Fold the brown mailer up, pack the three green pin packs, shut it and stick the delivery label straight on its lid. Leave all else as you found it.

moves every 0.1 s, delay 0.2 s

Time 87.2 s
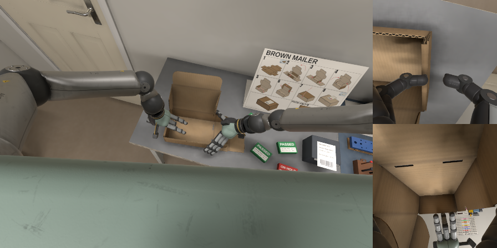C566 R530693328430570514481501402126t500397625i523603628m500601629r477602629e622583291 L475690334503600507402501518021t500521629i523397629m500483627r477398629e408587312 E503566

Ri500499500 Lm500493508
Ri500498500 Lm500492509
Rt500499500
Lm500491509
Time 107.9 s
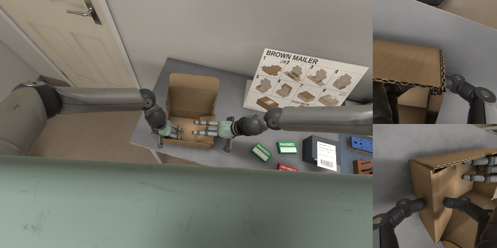C566 R531693324449585515415448508023t500477628i523599632m500518629r477600632e621582293 L476705329503600507400503508005t500511628i523416642m500489630r477420645e411595308 E503566

R501512500498501485500t500501499i500495503r500497502
R501513500498502485500t500503499i500495504m500494498r500494504
R501513499498502486500t500504499i500494504m500493498r500494504
R501514500498501487500i500494504m500492498r500493504
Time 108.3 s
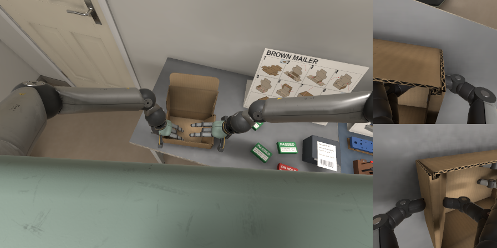C566 R531697324466593513407465510023t500477628i523595635m500519629r477596634e614583299 L476705328503600507400503509005t500511628i523416642m500489630r477420645e411595308 E503566

R501513500498501489500t500503500i500493504r500493504
R501509499499500493500t500502500i500493504m500495499r500494504
R502505499500500497500t500501501i500493504m500495500
Ri500497502m500496500r500497502
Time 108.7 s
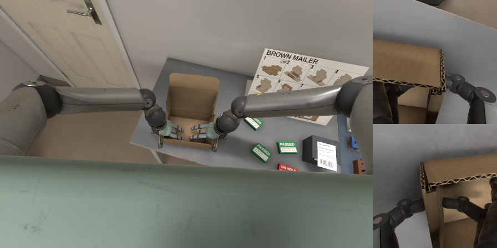C566 R531703325486598511402484513021t500479627i523587640m500518629r477588639e602587306 L476705329504600507400503508005t500511628i523416642m500489630r477420645e411595308 E503566

Rt500500501i500502499r500500501
Rt500501500i500506496m500494499r500504498
R503502498t500505498i500506496m500488495
R505502498499500499500t500508497i500503498m500484493r500502499
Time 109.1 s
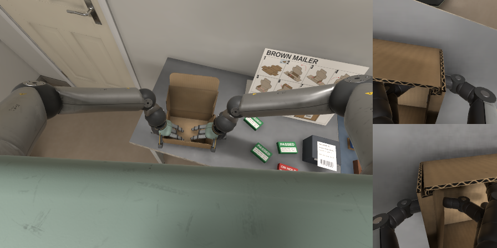C566 R531703325487599511402486513022t500479628i523584642m500518630r477586642e601587306 L476705329503600507400503508005t500511628i523416642m500489630r477420645e411595308 E503566

R506501498498500499500i500499501m500484492r500499500
R506501498498500499500t500508497i500497502m500482492
R506501498t500508496m500481490
Ri500497502r500497502
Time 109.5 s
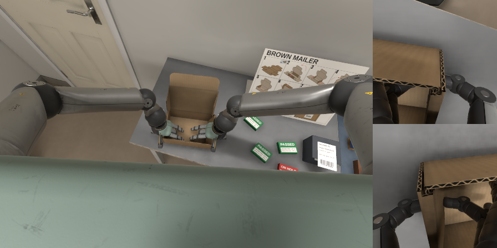C566 R532703324487599509402486513021t500480628i523587640m500519630r477588640e601587306 L476705328504600507400503509005t500511628i523416642m500489630r477420645e411595308 E503566

Rt500508496i500497502m500479489r500496502
Rt500509495i500497502m500479488
Ri500497501m500478487r500496502
R505500498m500477487r500497501
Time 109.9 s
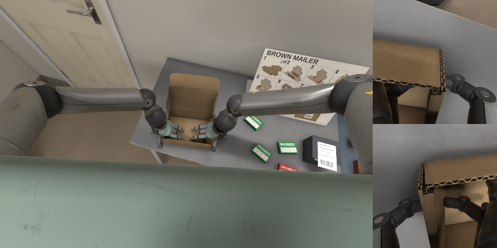C566 R532703324488599509402486513021t500481628i523584642m500519630r477584642e601587306 L476705328504600507400503509005t500511628i523416642m500489630r477420645e411595308 E503566

Rt500510494i500497501m500477486r500497502
R505499498i500497501m500477486r500497501
Rr500498501
Rt500511494i500498501m500480488r500498501
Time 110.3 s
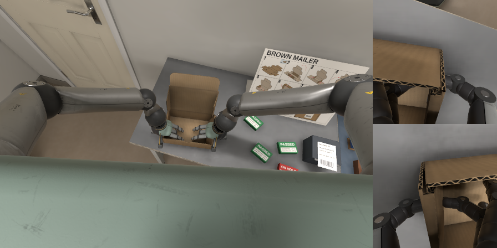C566 R532703324488599509402487513016t500482628i523581644m500515629r477580644e601586306 L476705328504600507400503509005t500511628i523416642m500489630r477420645e411595308 E503566

R503498499t500511495
R501498499500500500500t500511496i500499501m500486494
R501498499t500511495m500485493
Rt500512494m500483491
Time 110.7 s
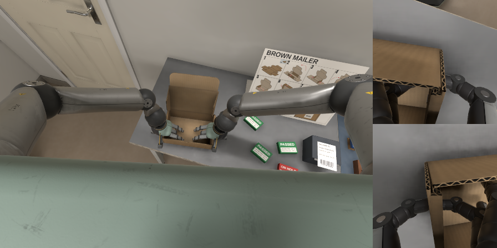C566 R533703324489599509402487513005t500485627i523578645m500508626r477578645e601586306 L476705328504600507400503509005t500511628i523416642m500489630r477420645e411595308 E503566

Rt500513493m500482489
hold
R500499500
hold
hold
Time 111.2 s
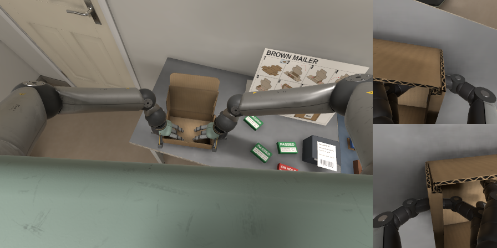C566 R533702324489599509402488513004t500486629i523578645m500508629r477578645e601586306 L476705328503600507400503509005t500511628i523416642m500489630r477420645e411595308 E503566

Rt500507496m500490495
Rt500500499m500499500
Rt500499500m500501500
R500499500
Rt500499500
Rt500499500m500501500
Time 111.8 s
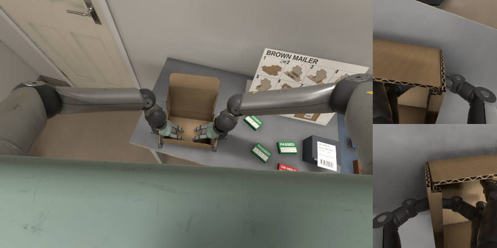C566 R533702324489599509402487513007t500485629i523578645m500510630r477578645e601586306 L476705328503600507400503509005t500511628i523416642m500489630r477420645e411595308 E503566

Rt500495500i500502499m500505500r500502499
Rt500491501i500513493m500510500r500513493
Rt500492500i500514492r500516491
Rt500497500i500516490m500506501r500516490
Ri500513491r500513491
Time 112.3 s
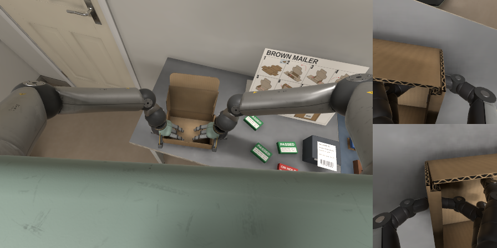C566 R533702324488599509402487513019t500480629i523584642m500516630r477584642e601586306 L476705328503600507400503509005t500511628i523416642m500489630r477420645e411595308 E503566

Ri500510492r500509493
Ri500507494r500506495
Rr500503497
Ri500503498r500502498
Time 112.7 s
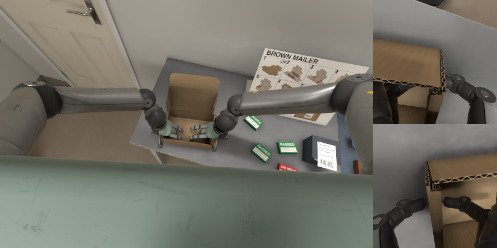C566 R533702324488599509402487513024t500478629i523598633m500520630r477599632e601586306 L476705328503600507400503509005t500511628i523416642m500489630r477420645e411595308 E503566

R500499499
R500493499500500498500e496494505
R500483500499501495500e492489510
R499472500499501493500e491485512
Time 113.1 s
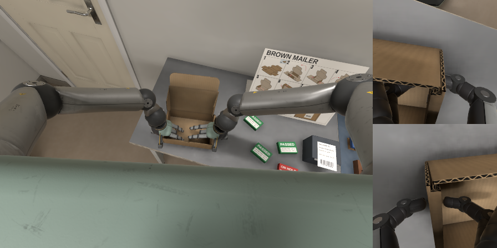C566 R533702324489599509402488514024t500478629i523603629m500520630r477602630e601585307 L476705328503600507400503509005t500511628i523416642m500489630r477420645e411595308 E503566

R499463500499501492500e491482513
R505468498499500494500e495482510
R513484495499500497500e505489502
R514498495
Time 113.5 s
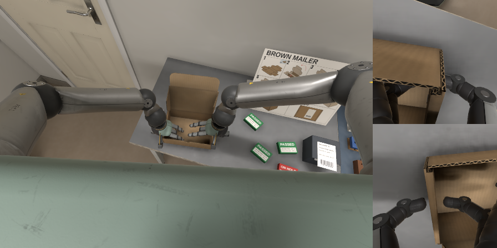C566 R533689324498600508401497515024t500478629i523603629m500520630r477602629e598578311 L476705328504600507400503509005t500511628i523416642m500489630r477420645e411596308 E503566

R508507497
R502510499500500499500
R500510500
R501510499
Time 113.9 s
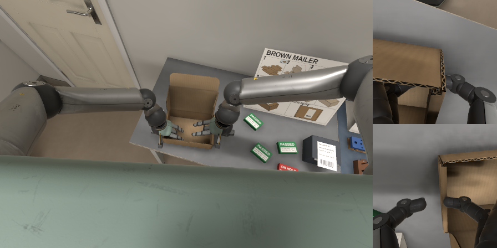C566 R537688323500600507401499515023t500478629i523603629m500519629r477602629e600578311 L476705328503600507400503509005t500511628i523416642m500489630r477420645e411595308 E503566

R503509499m500503506
Rm500504508
Rm500505509
Rm500506510
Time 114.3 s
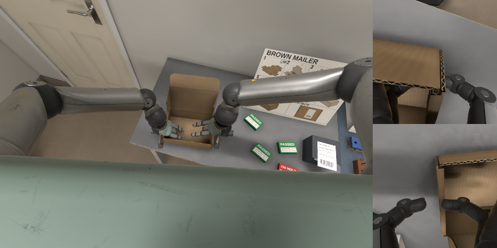C566 R537690324500600508401499515021t500478629i523603629m500517625r477602629e600579311 L477705329504600507400503509005t500511628i523416642m500489630r477420645e412596309 E503566

Rm500507510
Rm500508511 Lt500487491i500504502
Rm500509511 Lt500493496i500502501m500509496
Rm500510512 Lt500501500i500500501m500501500r500500501
Rm500512512 Li500500501m500500501r500499500
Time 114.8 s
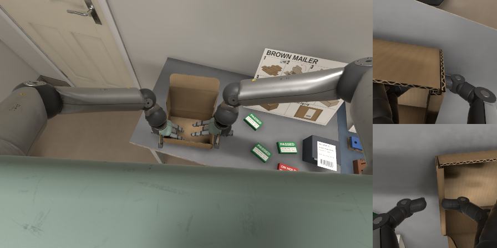C566 R537689324500600508401498515021t500478629i523603629m500517627r477602629e600578311 L477705329504600507400503509005t500511628i523416642m500489630r477420645e412596309 E503566

Li500501500m500499500
Rm500514513 Lt500501500i500505502r500501500
Lt500502500i500501500m500499500
Rm500515513 Lt500507500i500498498m500495500r500498499
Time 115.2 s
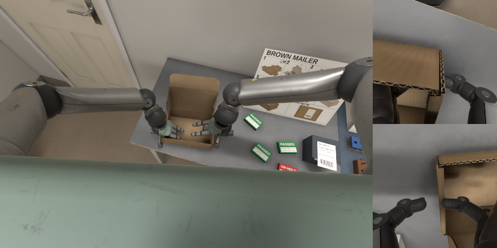C566 R537689324500600508401498515021t500478629i523603629m500517627r477602629e601578311 L476706329504600507400503508007t500512628i523415643m500487630r477420645e412596309 E503566

Lt500511501i500490493m500491500r500483489
Rm500516512 Li500484488r500480485
Lt500505501i500478482m500496501r500480485
Rm500517512 Li500482484m500500501r500485488
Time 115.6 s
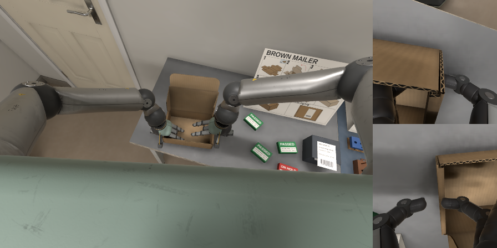C566 R537689324499600508401498515021t500478629i523603629m500517628r477602629e601578311 L476706329504600507400504508023t500520628i523412641m500480630r477412640e411596308 E503566

Rm500518512 Lr500490492
Li500497497m500501500
Rm500518512 L500499500i500498498
hold
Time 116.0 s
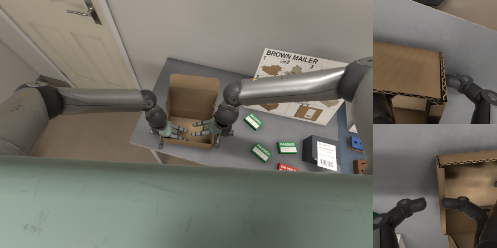C566 R537689324499600507401498514022t500478629i523603629m500518628r477602629e601578311 L476707328503600507400502508025t500522629i523399631m500480631r477399630e412596309 E503566

Rm500518512 L500499500i500498498
Rm500519512 L501494500500502499500
L502486501500505496500
Rm500519511 L502476501500505497500i500498498e490485504
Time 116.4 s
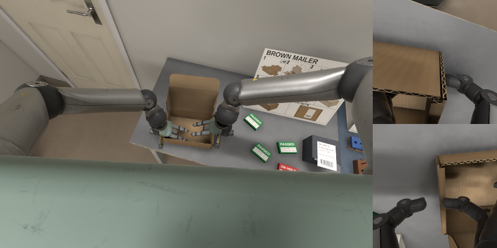C566 R537689324499600507401498514022t500478629i523603629m500518628r477602629e601578311 L476706328503600507400502509025t500522629i523401633m500480631r477397629e412596309 E503566

Rm500519511 L501467501500503500500e495482509
R504502498m500519511 L500462500500501503500i500495495
R506490497 L497461500500500504500
R513481493 L485463501501500503500i500494495
